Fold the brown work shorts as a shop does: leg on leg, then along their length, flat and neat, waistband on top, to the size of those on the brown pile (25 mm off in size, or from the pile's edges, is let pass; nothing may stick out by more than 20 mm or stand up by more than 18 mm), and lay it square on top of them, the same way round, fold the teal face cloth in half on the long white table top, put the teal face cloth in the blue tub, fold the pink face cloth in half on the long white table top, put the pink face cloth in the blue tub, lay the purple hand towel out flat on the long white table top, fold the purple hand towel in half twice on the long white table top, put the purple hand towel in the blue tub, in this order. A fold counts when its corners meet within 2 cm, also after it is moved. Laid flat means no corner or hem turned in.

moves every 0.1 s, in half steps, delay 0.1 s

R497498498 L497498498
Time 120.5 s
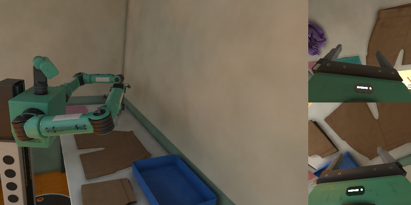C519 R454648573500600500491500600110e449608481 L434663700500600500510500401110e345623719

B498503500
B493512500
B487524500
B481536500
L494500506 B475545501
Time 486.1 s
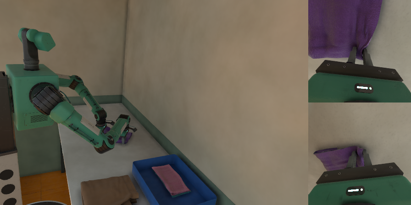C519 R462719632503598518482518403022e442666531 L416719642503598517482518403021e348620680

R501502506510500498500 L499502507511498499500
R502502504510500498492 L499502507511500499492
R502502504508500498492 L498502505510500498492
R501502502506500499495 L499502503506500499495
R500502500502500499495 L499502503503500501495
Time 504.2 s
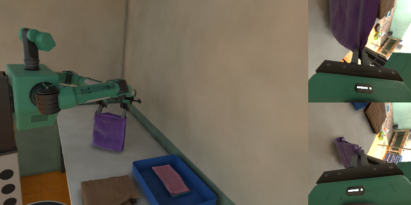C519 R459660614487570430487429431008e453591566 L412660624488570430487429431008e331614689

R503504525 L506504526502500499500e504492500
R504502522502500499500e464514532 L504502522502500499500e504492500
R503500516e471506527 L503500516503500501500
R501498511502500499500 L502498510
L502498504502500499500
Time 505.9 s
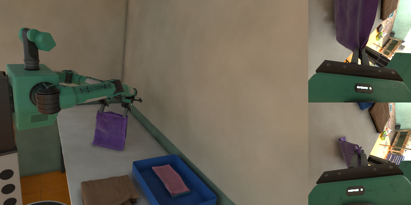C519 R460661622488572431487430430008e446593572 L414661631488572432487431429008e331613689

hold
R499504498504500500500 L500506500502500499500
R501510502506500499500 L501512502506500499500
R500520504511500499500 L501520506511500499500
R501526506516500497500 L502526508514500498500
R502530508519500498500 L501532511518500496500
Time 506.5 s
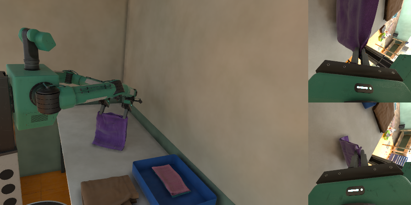C519 R460666623489577437486436424008e448593571 L414665633489577437486436424008e331613689

R501532511521500497500 L501534511519500498500
R501534511521500497500 L501534511519500498500
R501532511521500497500 L502534513520500495500
R499532512521500497500 L500532513520500495500
R500530513521500497500 L500530513521500497500
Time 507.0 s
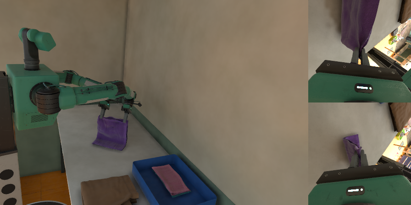C519 R461675627491587452485451414008e452593567 L414675637491587452484451414008e331613689

R501530511521500497500 L500530513521500497500e514488498
R500530509521500497500 L501530511521500497500e514490498
R500530504521500497500 L501530506520500495500
R498530501521500497500 L498532501522500494500
R497530495522500496500 L496530497522500496500
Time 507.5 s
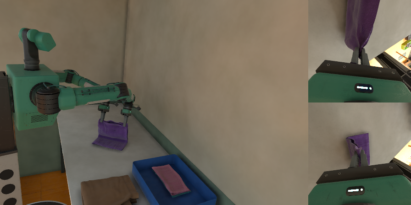C519 R461684630494595469483468407008e457594562 L414684640495595469483468407008e333611689

R495530489521500497500 L496530491521500497500
R496528486521500497500 L496528486521502497500
R495526485521502497500e521492470 L495526485520502495500
R495520480521502497500e524492467 L494520483520500495500
R494516478520500495500 L492516479521500497500
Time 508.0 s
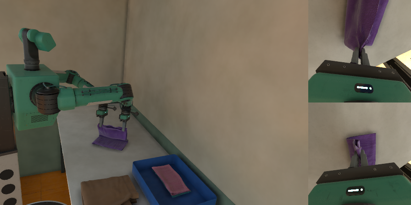C519 R460692627497599487482487402008e464592552 L413692638498599487482487403008e337611687

R494514474520500495500 L494514474521500497500
R495516471519500498500 L494518474521500497500
R493518472519500498500 L493518472520500495500
R493520475519500498500 L493520475518500496500
R493520475519500498500e522516457 L493520475518500496500
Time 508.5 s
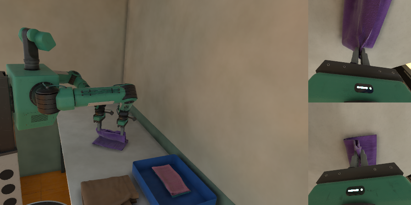C519 R458697620501600505482505402008e470590541 L412697631501600505482505402008e345613684

R495522476519500498500e522528457 L493522477518500496500
R493524477516500497500e518528463 L493524477516500497500
R494522478514500498500 L495522480514500498500
R494518483511500499500 L495518485513500499500
R495512489508500498500e507522481 L495512489508500498500
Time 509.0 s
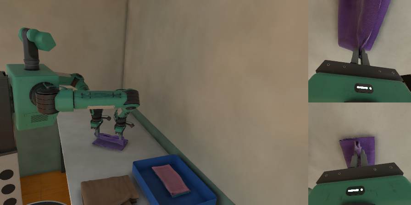C519 R457703615503598519482519404007e475595532 L411703626504598519482519404008e352616679

Re504518489 L497506493
R499500498
hold
L498498501
hold
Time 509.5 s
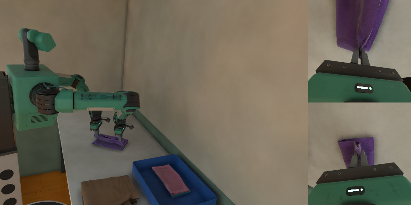C519 R457704614503598521482521404007e475596530 L411704625504598520482520404008e353617679

hold
R498498501
R499498503 L498500501
hold
hold
hold
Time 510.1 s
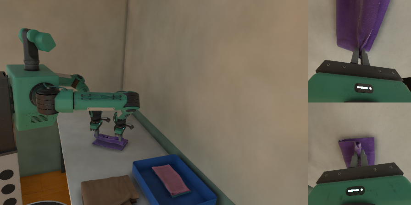C519 R457704615503598521482521404007e475597530 L411705625504598520482520404008e353618679

R499500498502500504500 L497498499503500501500
R499500498503500507500 L497500499
R499502498506500513500 L499502498
R496504497506500517500 L499504498502500499500
R498506496505500520500 L498504501e506498495
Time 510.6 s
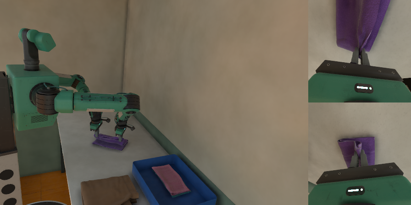C519 R457705615494597523480522404007e476600526 L411705625504598521482521404008e353618678

R499504498506500522500 L498504501502500499500
R498506496507500523500 L498504501504500498500
R498506496507502523500 L497506499
R499504498506502522500 L497504499503500501500
R499502498508500521500 L497504499
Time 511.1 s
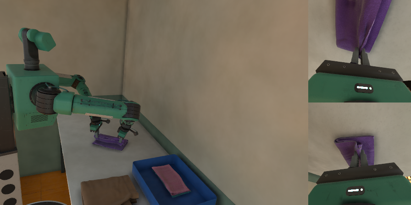C519 R457707614474592528475522406007e477609519 L411707625504597523482523404008e354618678

R499502498508500521500 L497504499502500499500
R498502496505502520500 L497504499504498498500
R499502498504502514500 L497504499
R499500498502500510500
hold
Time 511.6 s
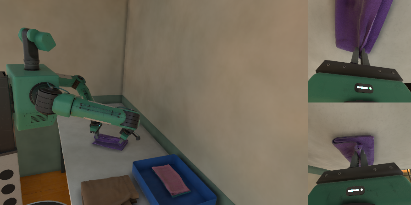C519 R457708614460586532472522407007e477617514 L411708625504597524483525405008e355619677

hold
R501494502500500496500 L497496504
R503490505498500492500 L497490508
R502484510497500488500 L499484512498502501500
R502480514495500485500 L498482514
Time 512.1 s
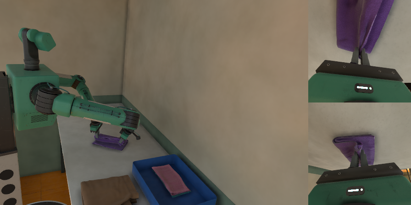C519 R457707615464588531473522406007e477615516 L411707627504597524482524405008e354618678

R503478516494500483500 L500480518498500501500
R503478516494500483500 L500478520496500502500
R503478516493500481500 L500478520
R501478517493498481500 L501480522498500501500
R501476522492498479500 L502478523496500500500
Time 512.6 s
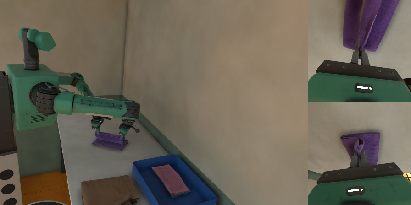C519 R458701620478594526477521405007e476605524 L412702632503598521482521404008e350614681

R502478523491500476500 L502478523
R503480521490500474500 L501480522496500502500
R502484514491500476500 L501484517
R499494503496500482500 L501494506
R498506490499498489500 L498506492502500499500
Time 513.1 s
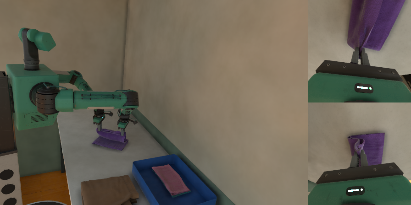C519 R459698625498598519481518404008e473595536 L413698637503598518482518403008e346611684

R496518482501498493500 L498516481504500498500e515508491
R496524478504500494500 L496522478e517510490
R493526477504500494500 L494526478504500500500
R494524478503500496500 L495524480504500500500
R494524483504500498500e503522492 L496522482504500498500
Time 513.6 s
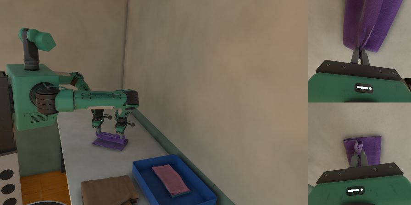C519 R458704620504598521482521404007e474596534 L412704632503598521482521404008e350615681

R495524485504500498500e507536477 L494522483505500497500
R497524484504500498500 L494524483
R497524484506500499500 L497522484504500500500
R496524486 L497522488504500500500
R497520488 L497518488
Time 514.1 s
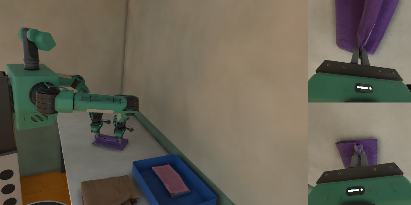C519 R458711616504597525482525405007e475603530 L411710628504597524482525405008e354619678

R497516493502500499500 L497514493502500499500
R497510495 L497510495
R497506495 L498504496502500499500
hold
hold
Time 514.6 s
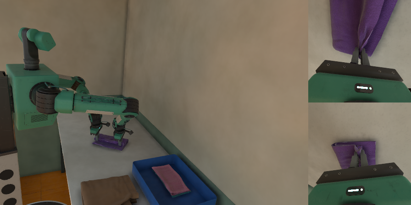C519 R457714615505597526482526405008e475605529 L411713627504597525482526405008e354621677

hold
R497496499 L498494501
R498488501 L499488503
R500482504 L501482506500500500500
R500476509497500499500 L500476509498500501500
R500470513 L501474511
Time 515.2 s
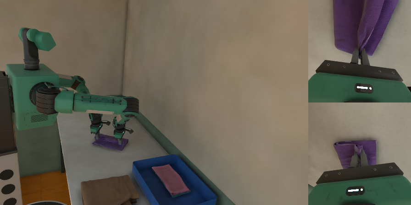C519 R458710616505597525482525405007e475603530 L411710628504597525482525405008e353619678

R501468515498498501500 L502472513497500499500
R501472515496498502500e494484520 L502474514
R501474517e493484523 L502476514498500501500
R502474519497500499500e493492519 L501476517498500501500e493482508
R503474521496500500500 L502476519498500501500e491478509
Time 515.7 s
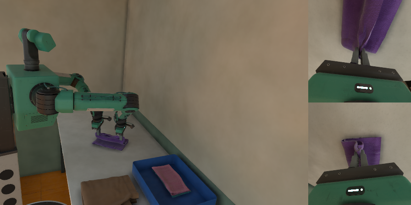C519 R458703621504597522483522404007e474599533 L412703633504597522482522404008e350615681

R503476525 L505476520497500499500e489478510
R504478527497500499500 L503478521496498500500
R505478529496500500500 L503478525496500502500
R504480527 L504482522496500502500
R504488522496500502500 L505486520
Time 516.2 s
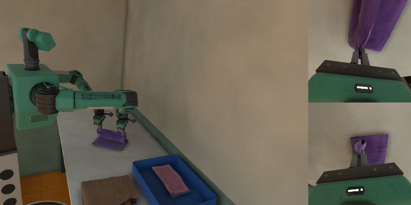C519 R460698629504598518483519403007e472597539 L414697639503598518482519403008e346610684

R504494518 L503494516497500499500
R503508512 L502510510
R502522504 L502522504502500499500
R498528492502500499500 L499526494504500500500
R495524480504500498500 L497522484504500500500
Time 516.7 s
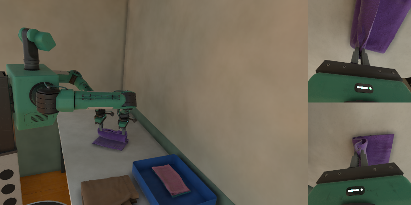C519 R461701631503598518482518403007e470601541 L414701641504598519482519403008e346612684

R496520473505500497500 L495520476504500500500
R494520474 L495518476504500498500
R493520472504500500500 L495518476504500498500
R494516474 L495516476504500498500
R496516473504500500500 L494516474504500500500
